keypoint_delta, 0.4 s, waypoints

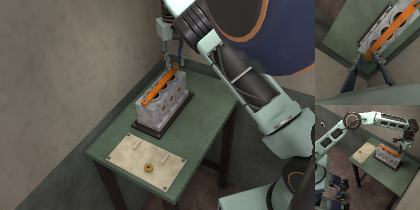R -2 671 885, 0 100 0, -92 0 -39, 38. Base. Camera 1643, -7 71 70, 99 10 0

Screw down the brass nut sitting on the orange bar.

R500499500482500524518500478 B500500500
